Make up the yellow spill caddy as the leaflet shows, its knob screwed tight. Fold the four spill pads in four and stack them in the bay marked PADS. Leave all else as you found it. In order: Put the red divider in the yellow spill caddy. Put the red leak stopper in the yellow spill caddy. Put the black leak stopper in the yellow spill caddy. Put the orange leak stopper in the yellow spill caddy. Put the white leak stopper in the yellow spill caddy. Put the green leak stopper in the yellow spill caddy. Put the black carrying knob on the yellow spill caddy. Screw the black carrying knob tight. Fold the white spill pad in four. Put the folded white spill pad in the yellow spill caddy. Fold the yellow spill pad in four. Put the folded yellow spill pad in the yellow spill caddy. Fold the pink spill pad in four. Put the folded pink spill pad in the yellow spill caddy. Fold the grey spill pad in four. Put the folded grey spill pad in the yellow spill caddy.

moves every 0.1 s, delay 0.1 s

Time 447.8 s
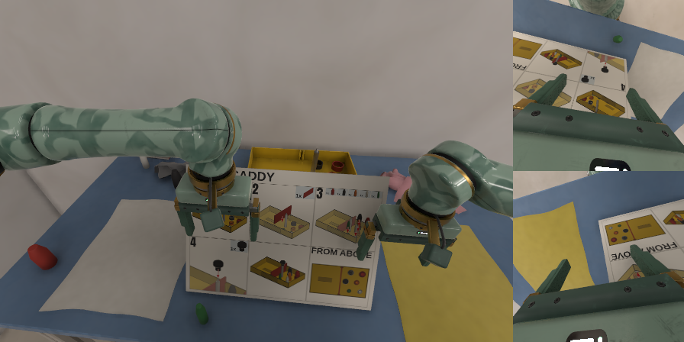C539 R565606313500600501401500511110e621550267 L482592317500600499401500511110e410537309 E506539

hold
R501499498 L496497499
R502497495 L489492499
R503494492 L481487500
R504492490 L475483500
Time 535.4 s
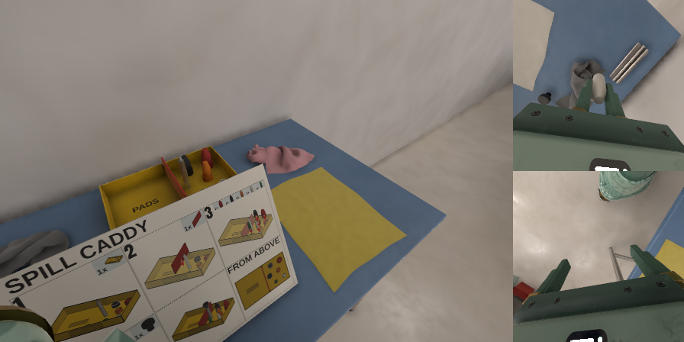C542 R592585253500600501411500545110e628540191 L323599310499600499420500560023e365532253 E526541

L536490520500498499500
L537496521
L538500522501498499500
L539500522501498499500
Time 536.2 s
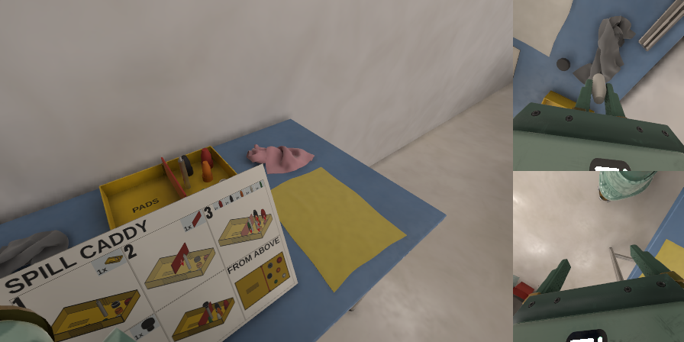C542 R592585253500600501411500545110e628540191 L356595327499600499417500556023e366523256 E526541

L538500522501497499500e501500519
L539500522e501501521
L539500522500498500500e501504522
L538500522500498500500
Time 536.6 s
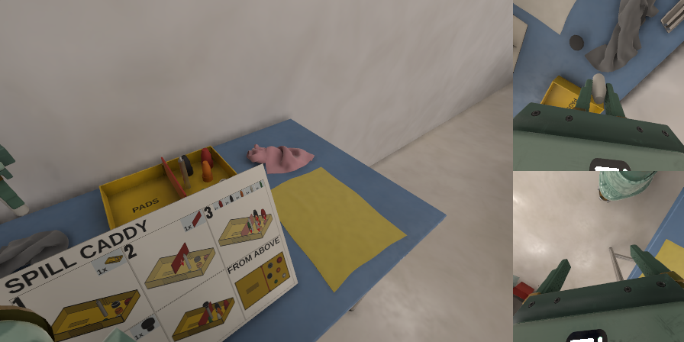C542 R592585253500600501411500545110e628540191 L371595335500600500415500553023e367523265 E526541

L538500521501498499500
L539500521501498499500
L538500522500498500500
L538500522500498500500
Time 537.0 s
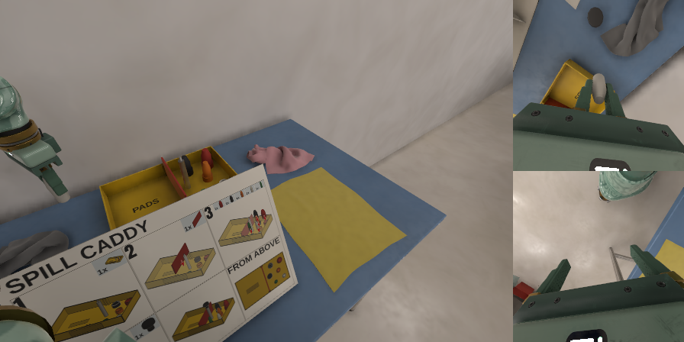C542 R592585253500600501411500545110e628540191 L390595345500600500413500550023e368526276 E526541

L539500522501497499500
L539500521501497499500
L538500521
L538501521500498500500
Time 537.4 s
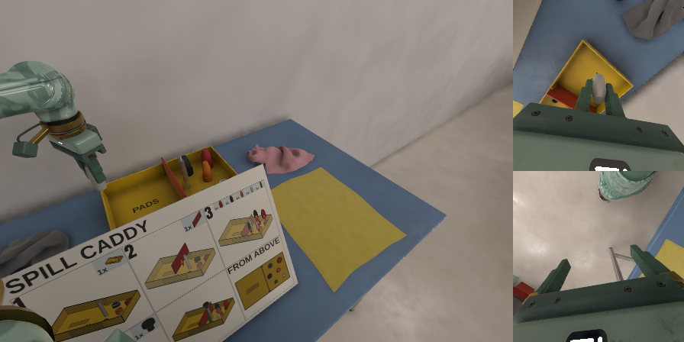C542 R592585253500600501411500545110e628540191 L407595354500600500412500547023e372533289 E526541

L538501522500497500500
L538500522501497500500
L538500521501498500500
L538500520501498500500e527518530
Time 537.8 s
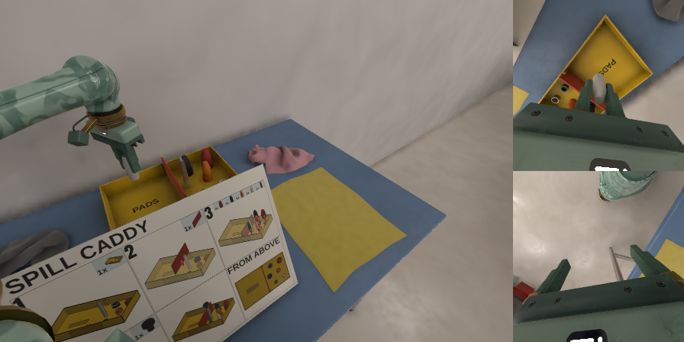C542 R592585253500600501411500545110e628540191 L424595364500600499410500544023e380545303 E526541

L538500521501498500500e529513529
L539500521501498499500
L539500521500498499500
L538500521500498500500
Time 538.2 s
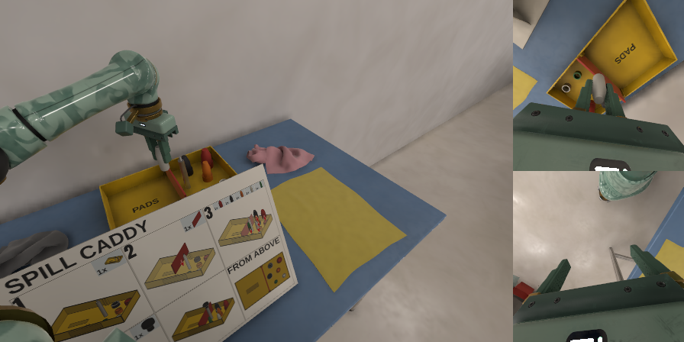C542 R592585253500600501411500545110e628540191 L441595373500600500409500541023e393552316 E526541

L538501520501498500500
L538501520501498500500
L537503520501498500500
L536506520501498500500
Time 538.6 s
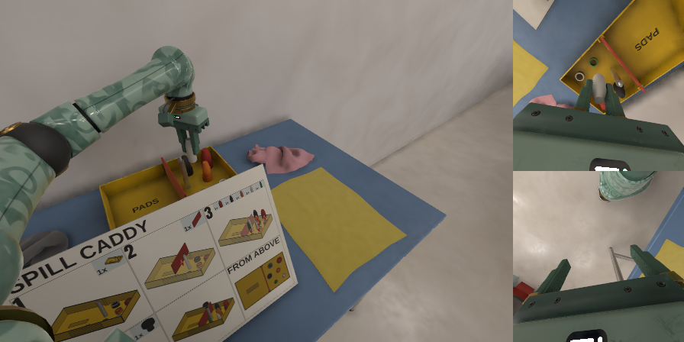C542 R592585253500600501411500545110e628540191 L458595382500600499407500538023e410555326 E526541

L533515518
L528524514
L521532510
L513536507
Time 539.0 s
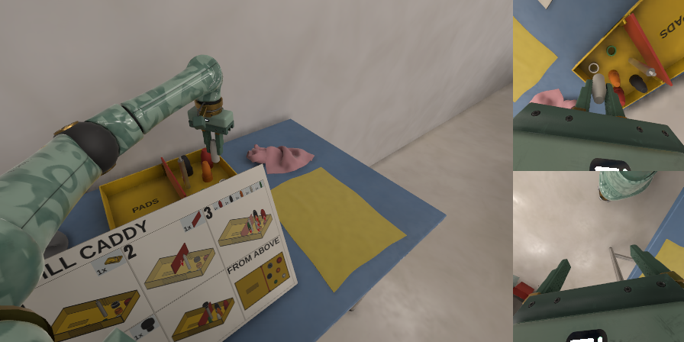C542 R592585253500600501411500545110e628540191 L471603389500600500407500537023e426557331 E526541

L506537503
L500536501
L498529500
L498521499
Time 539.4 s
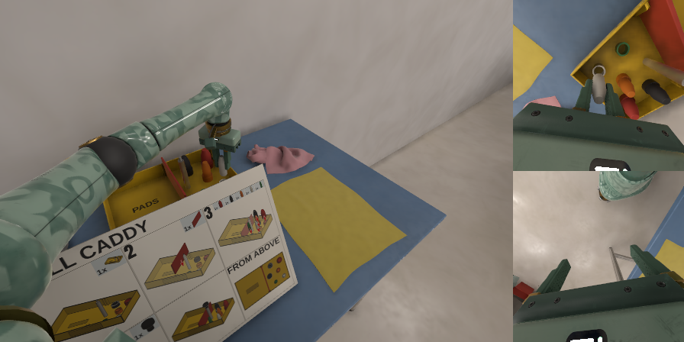C542 R592585253500600501411500545110e628540191 L474618390500600500407500536023e433564330 E526541

L499512499500500500500
hold
hold
hold
L499500499
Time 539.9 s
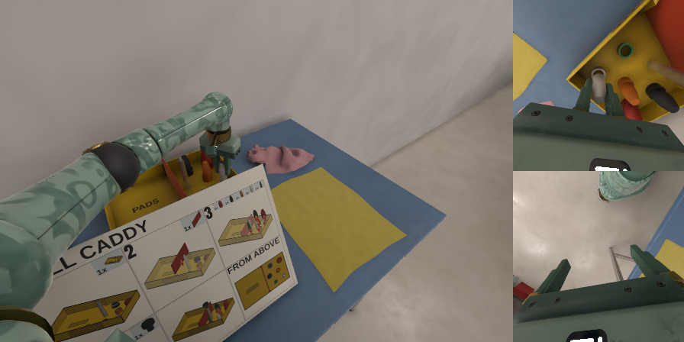C542 R592585253500600501411500545110e628540191 L474622390500600500407500536023e433567330 E526541

L500502499
L500504499
L500504499
L500504499
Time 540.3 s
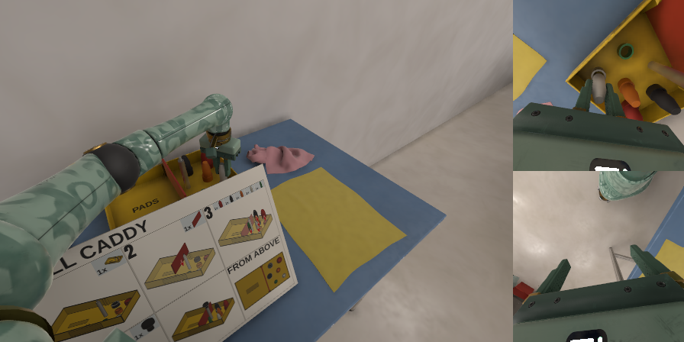C542 R592585253500600501411500545110e628540191 L474624390500600500407500536023e433567330 E526541

L500504500
L500504500
L500504500
L500504499
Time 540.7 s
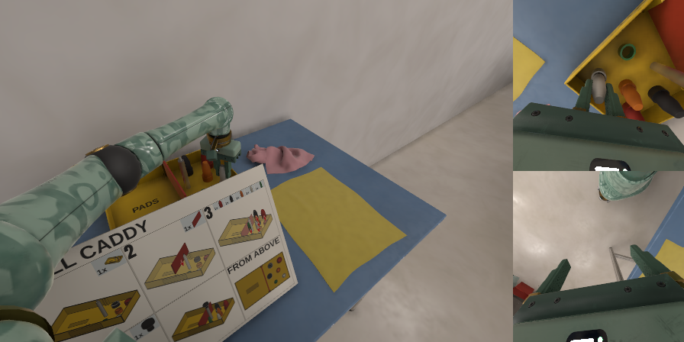C542 R592585253500600501411500545110e628540191 L474626390500600500407500536023e434568329 E526541

L500504500
L500504500
L500504500
L500504500
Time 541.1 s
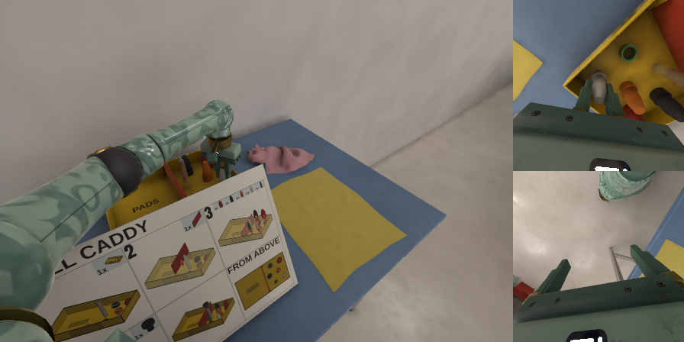C542 R592585253500600501411500545110e628540191 L474628390500600500407500536023e434569329 E526541

L500504500
L500504500
L500504500
L500504500
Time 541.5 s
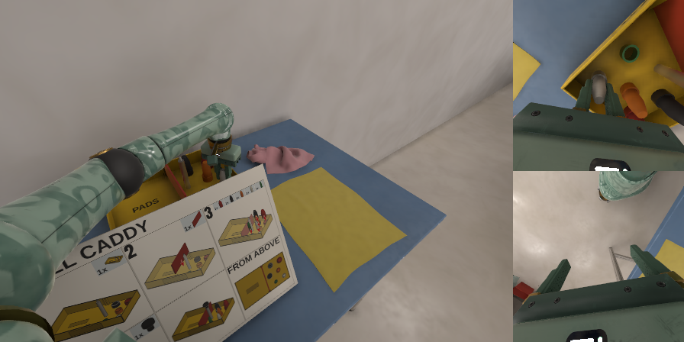C542 R592585253500600501411500545110e628540191 L474630390500600500407500536023e435569329 E526541

L500504500
L500506500
L500500500
hold
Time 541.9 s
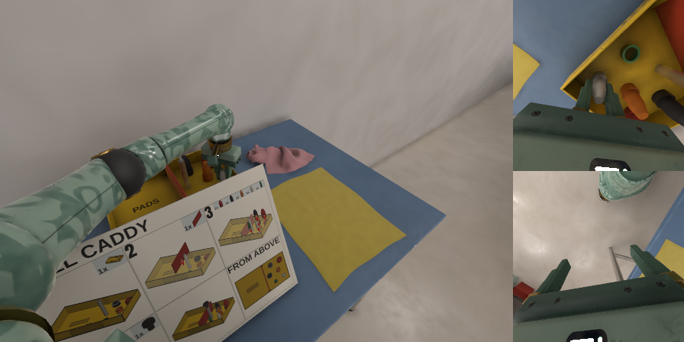C542 R592585253500600501411500545110e628540191 L474630391500600500407500536023e435570329 E526541

hold
hold
hold
hold
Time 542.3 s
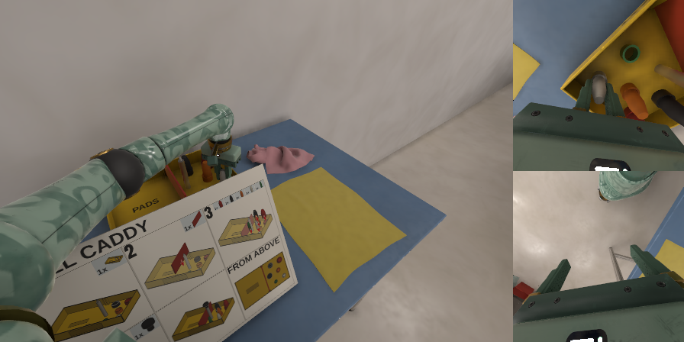C542 R592585253500600501411500545110e628540191 L474630390500600500407500536023e435570329 E526541

L500500500500500500514
hold
hold
hold
hold
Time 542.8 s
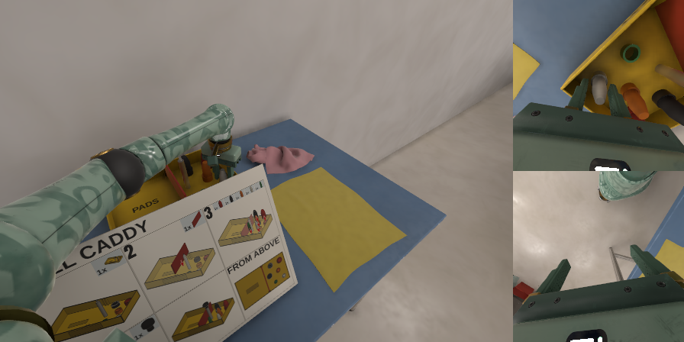C542 R592585253500600501411500545110e628540191 L474630390500600500407500536037e435570329 E526541

Le503509496
Le508516493
L500500499e510517493
Le512516493
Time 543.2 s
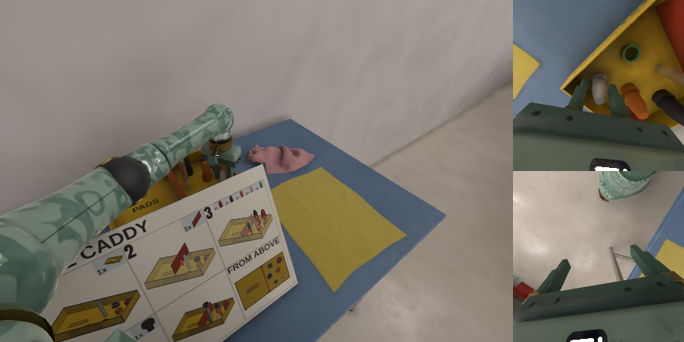C542 R592585253500600501411500545110e628540191 L474630390500600500407500536037e437573327 E526541

L500501499e514516493
L500500501500500500500e500500500
hold
L500500501500500500500
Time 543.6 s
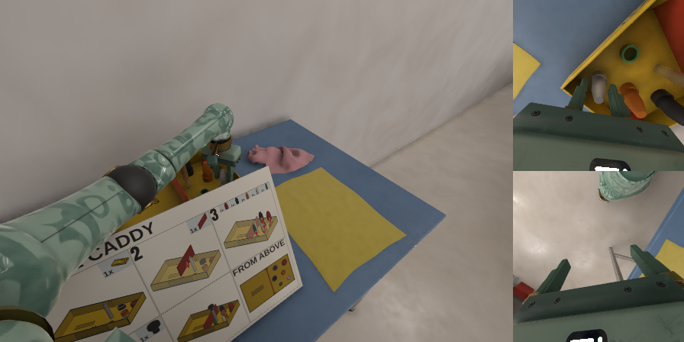C542 R592585254500600501411500545110e628540191 L474629391500600501407500536037e439577327 E526541

hold
hold
L499501501
L498498503
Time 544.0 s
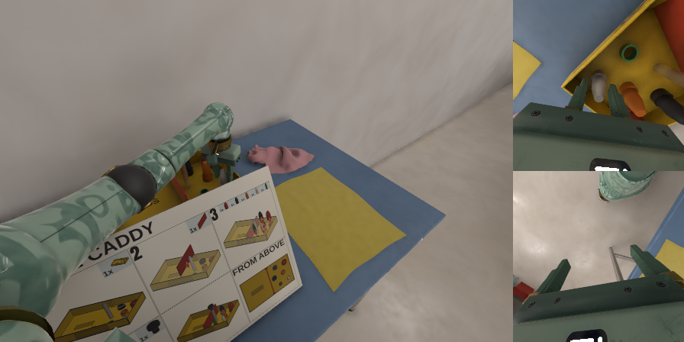C542 R592585254500600501411500545110e628540191 L474629391501600501407500536037e439576327 E526541

L498495504
L499494504
L500496503
hold
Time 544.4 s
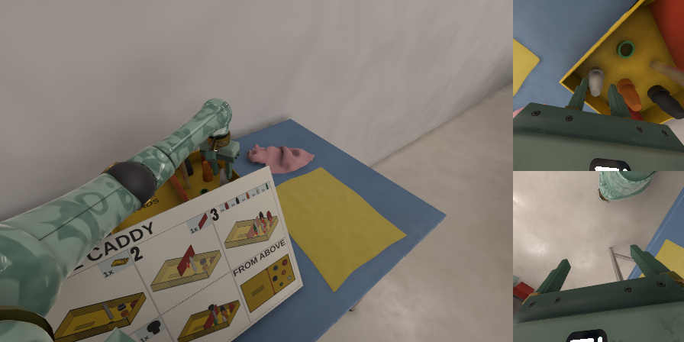C542 R592585253500600501411500545110e628540191 L473627392501600501407500536037e439575327 E526541

hold
hold
hold
R500497499 L500497500
R500492499e499495500 L500491500e502492499
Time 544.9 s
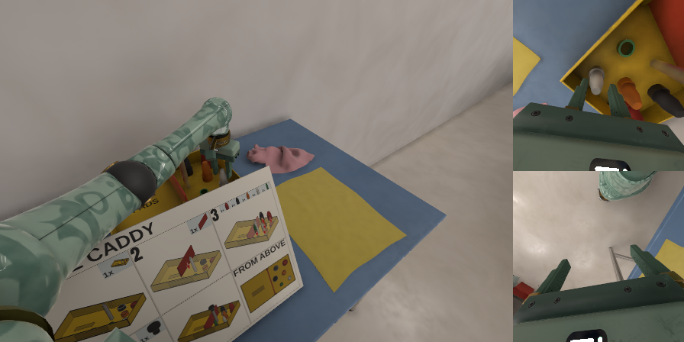C542 R592585253500600501411500545110e628540191 L473626392500600501407500536037e440575327 E526541

R499485499e499488500 L500483499e504484497
R499478499e498483500 L499477499e505478496
R500473499e499481500 L499474499e505477497
R500478500e499483500 L500478499e505479497
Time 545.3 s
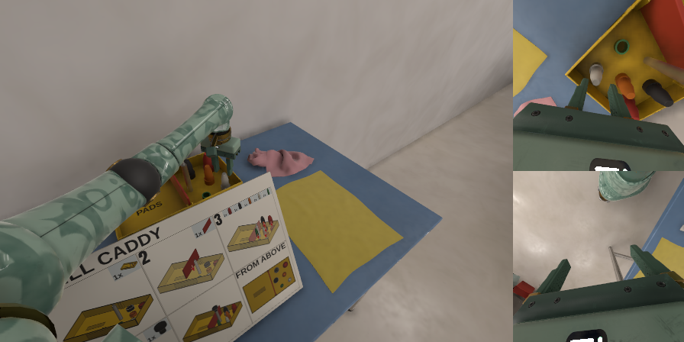C542 R593583255500600501411500545110e629541192 L474624394501600501407500536037e442575328 E526541

R500482500e499483499 L500481500e505479497
R500482500e499483499 L500481500e504479497
R500482500e499483499 L499482499e504479497
R499482499e499482499 L500483499e505478497
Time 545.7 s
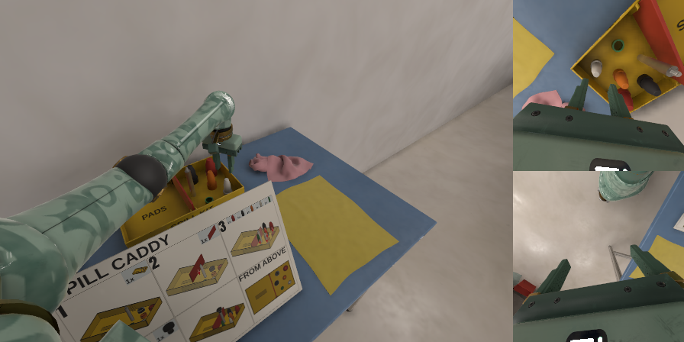C542 R594582257500600501411500545110e629542194 L475624396501600501407500536037e445574329 E526541

R499481499e499481499 L500481500e506477497
R500481500e499481499 L500480500e506477498
R500480500e499481500 L500481499e506478498
R500481500e499481499 L500482499e507478497
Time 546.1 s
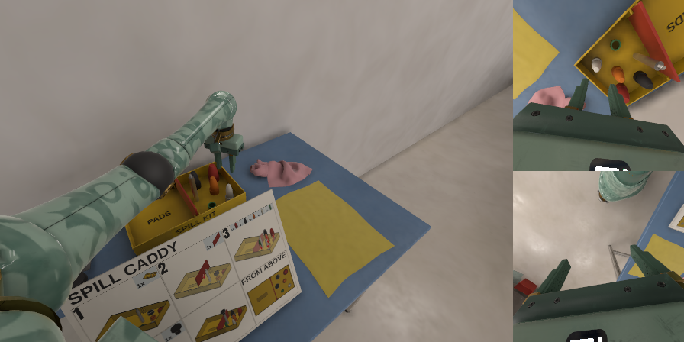C542 R595583259500600501411500545110e629542196 L476624397501600501407500536037e448573330 E526541

R500486500e499482498 L499486500e508476498
R500493500 L500493500e506486498
hold
hold
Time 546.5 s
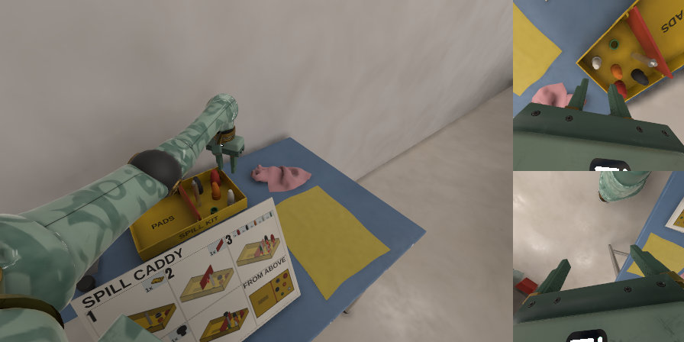C542 R596585260500600501411500545110e630542197 L477627399501600501407500536037e452571330 E526541

L500499500
hold
hold
L498498501
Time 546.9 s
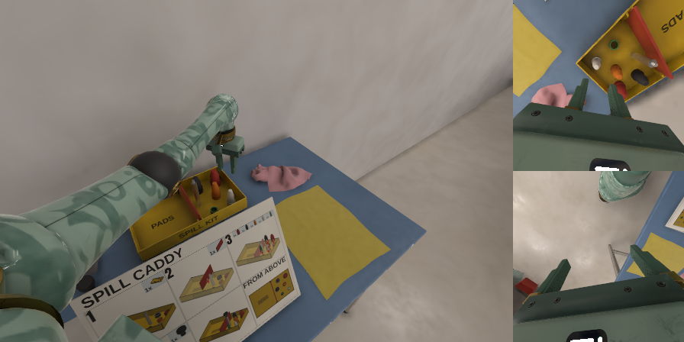C542 R596585260500600501411500545110e630542197 L477627399500600501407500536037e452571330 E526541

L493495504501499501500
L484489507502499501500
L474483510504498502500e481497502
L465477512506497503500e472497502
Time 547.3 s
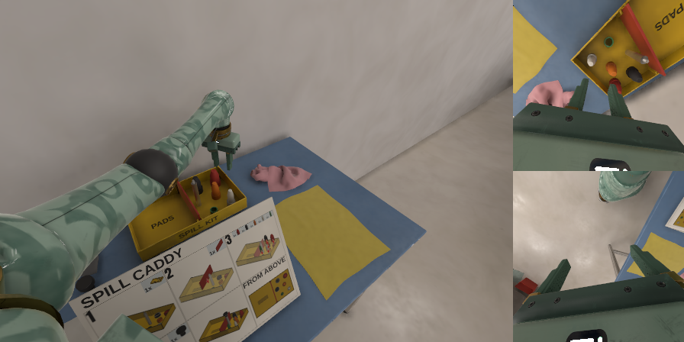C542 R596585260500600501411500545110e629542197 L472623401499600503406498535037e450571330 E526541

L457471512506497505500e466494501
L451468509506498506500e461491501
L446465505507498507500e455490498
L443464498506499509500e452488494
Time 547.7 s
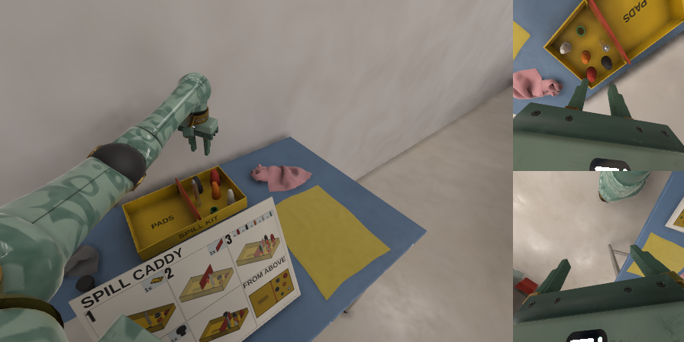C542 R596585260500600501411500545110e630542196 L455613405493599511406489531037e435568331 E526541

L441465489504500511500e449485491
L444466483503500511500e448481487
L454463481505499507500e447475482
L469461479508498501500e449469479
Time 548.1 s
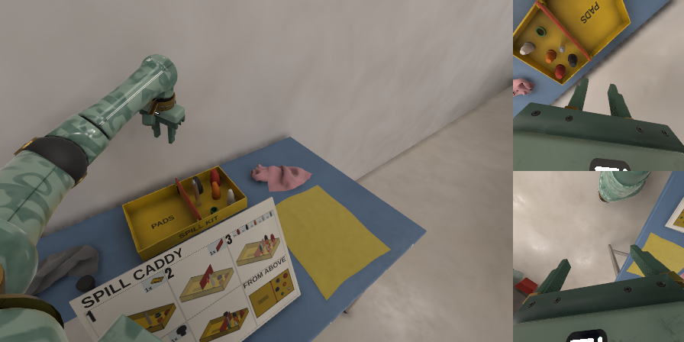C542 R596585260500600501411500545110e630542196 L428596401476595520409471528037e413562327 E526541

L479465472507497497500e451468473
L483476462504497495500e455468470
L484489453500496494500e456471462
L486500445496494493500e461476460
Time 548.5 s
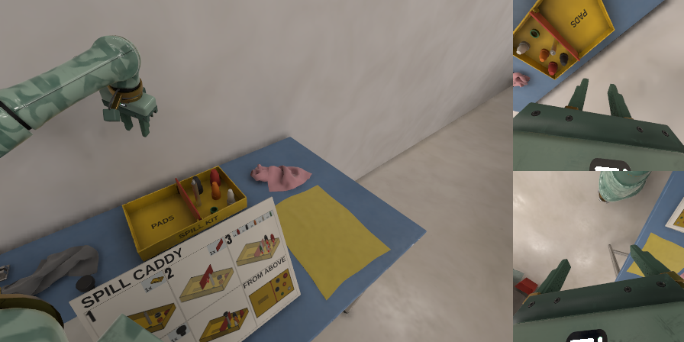C542 R596585260500600501411500545110e630542197 L419584390478593528407471523037e391548315 E526541

L488507439493493492500
L492512437491492491500
L496514437490492490500e477488460
L500514441490492490500e482493463
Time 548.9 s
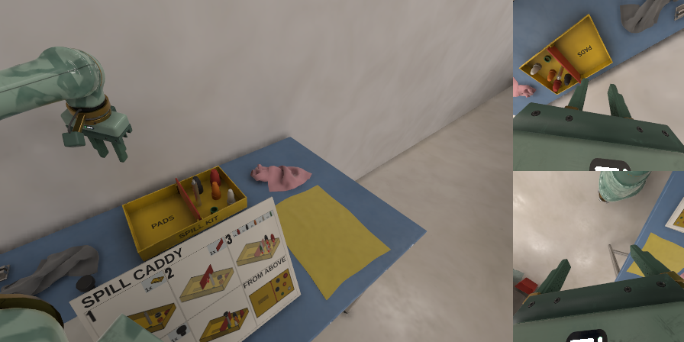C542 R596585260500600501411500545110e630542197 L413588361487598517402485514037e376539297 E526541

L503513447490492491500e486497467
L504510457491494493500e491497475
L505507467493495494500e494498481
L504504479496496496500e496501487
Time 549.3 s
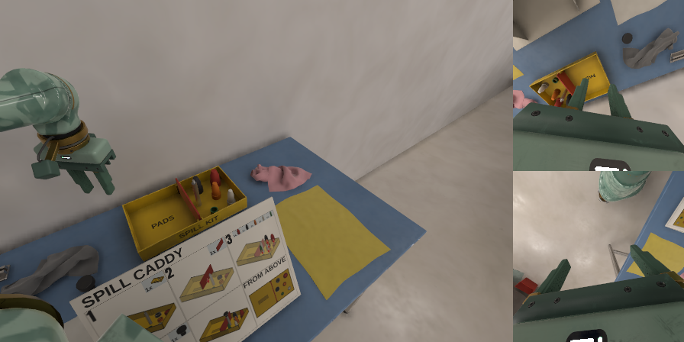C542 R596585260500600501411500545110e630542197 L414593339497600503400497505037e369537282 E526541

L502502491498498498500
L501500498499500499500
hold
hold
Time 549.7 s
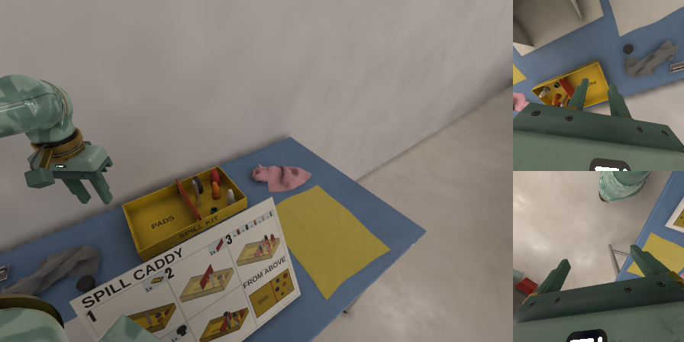C542 R596585260500600501411500545110e630542197 L414594335500600500400500502037e368537279 E526541

hold
L500500500 B499499500
B497495500
B493490500
B489485500
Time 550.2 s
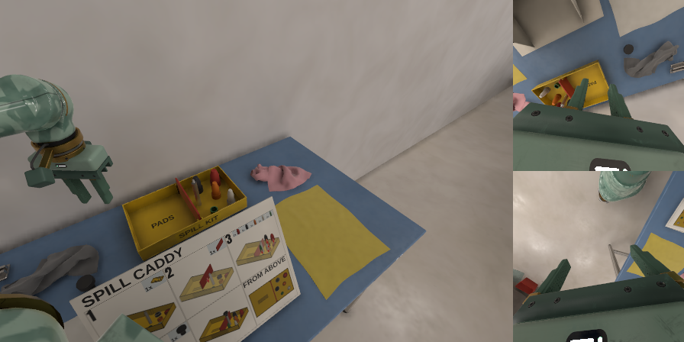C542 R596585260500600501411500545110e630542196 L415594335500600500400500502037e368537278 E526541

B485480500
B482475500
B479471500
B477468500
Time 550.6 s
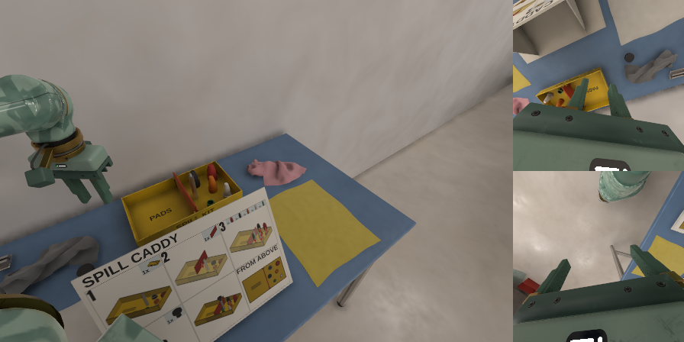C542 R596585260500600501411500545110e630542196 L415594335500600500400500502037e368537279 E526541

B475466500
B474464500
B473463500
B473463500
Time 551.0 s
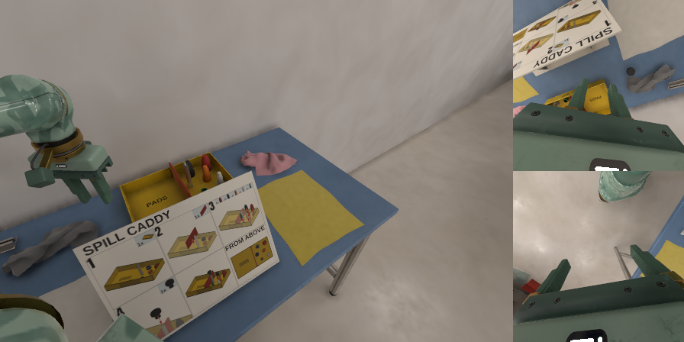C542 R596585260500600501411500545110e630542197 L414594335500600500400500502037e368537279 E526541

B473464500
B475465500
B476467500
B478470500
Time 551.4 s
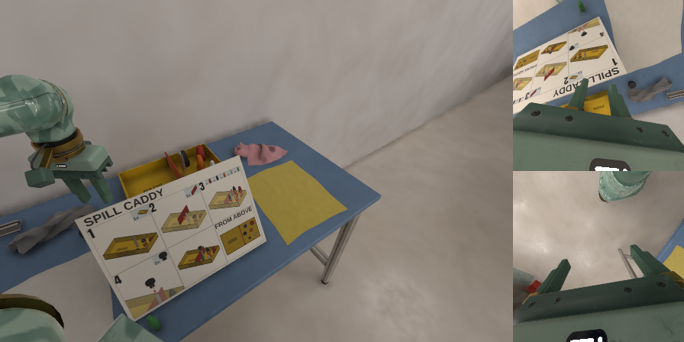C542 R596585260500600501411500545110e630542197 L414594335500600500400500502037e368537279 E526541

B481474500
B484478500
B488483500
B491488500
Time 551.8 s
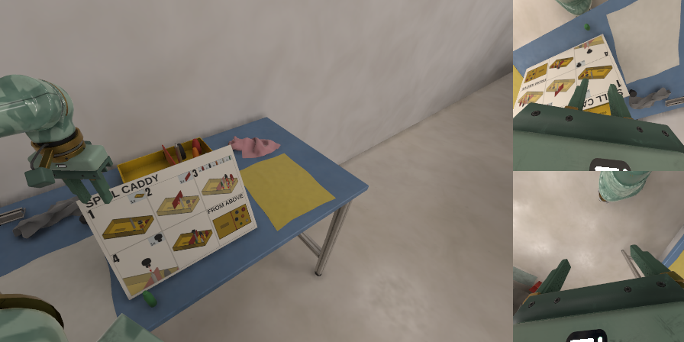C542 R596585260500600501411500545110e629542197 L414594335500600500400500502037e368537279 E526541

B495493500
hold
hold
hold
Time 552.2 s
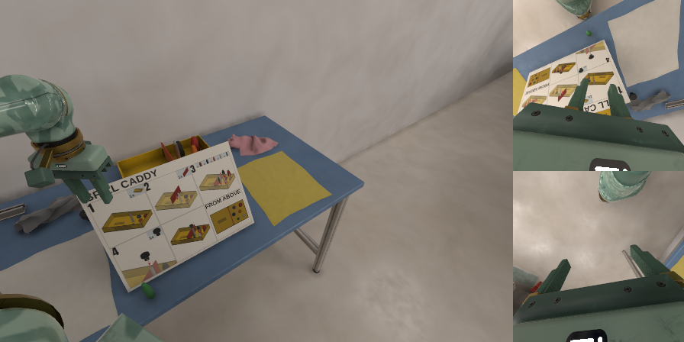C542 R596585260500600501411500545110e629542197 L414594335500600500400500502037e368537279 E526541

hold
hold
L503505496500499500500
L505513492
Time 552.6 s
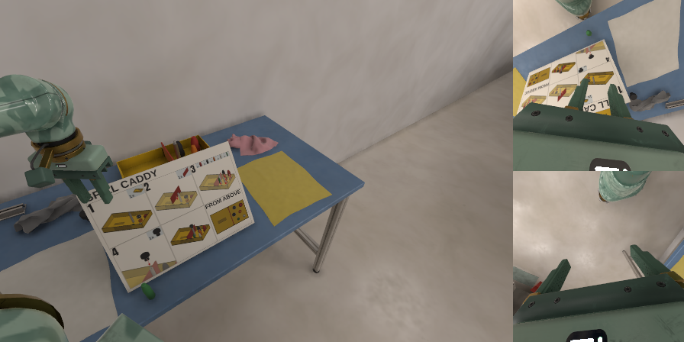C542 R596585260500600501411500545110e630542197 L414594335500600500400500502037e368537279 E526541

L507519487500498500500
L510524484500497500500
L512528481500496500500
L512530480501496499500
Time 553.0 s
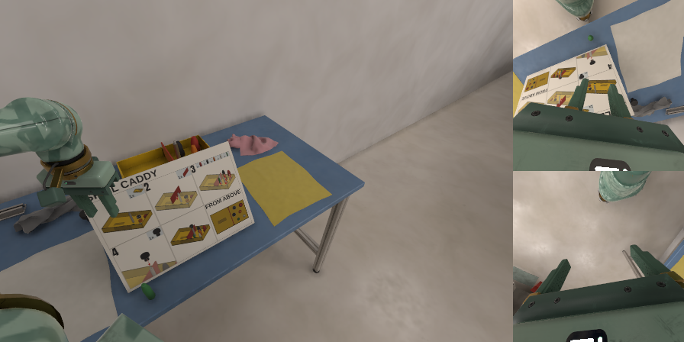C542 R596585260500600501411500545110e630542197 L418602330500600500400500499037e368537278 E526541

L512532481501497499500
L511533482500498500500
L510535485e502507511
L509537488e502510512
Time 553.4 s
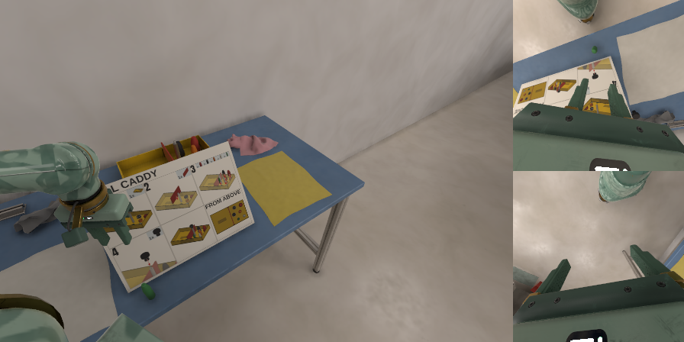C542 R596585260500600501411500545110e630542197 L423616322499600500400500494037e368537280 E526541

L507537490e504507516
L506537490500500499500
L504535493
L502531496
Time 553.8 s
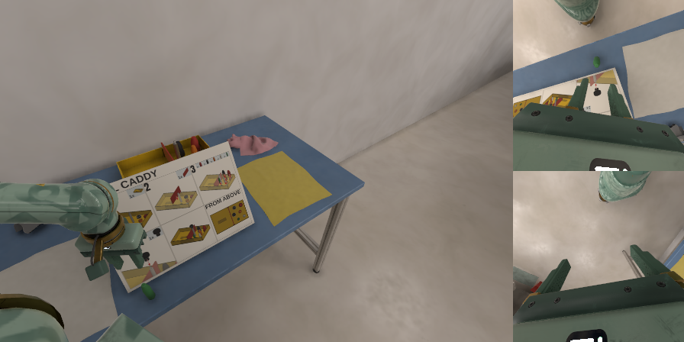C542 R596585260500600501411500545110e630542197 L426633317500600500400500494037e371541287 E526541

L501524498
L500517500
L500509500
hold
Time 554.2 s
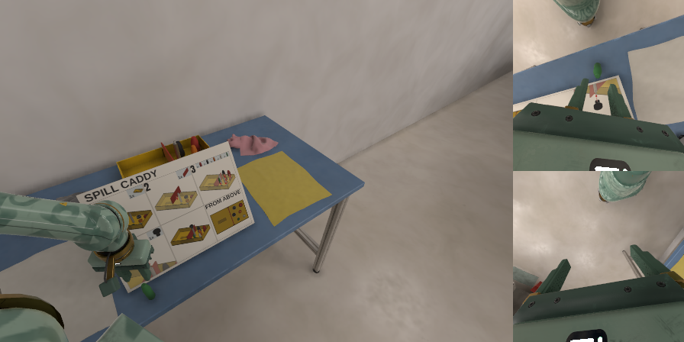C542 R596585260500600501411500545110e630542197 L426644316500600500400500493037e374544294 E526541

hold
hold
L500504499
L501509497
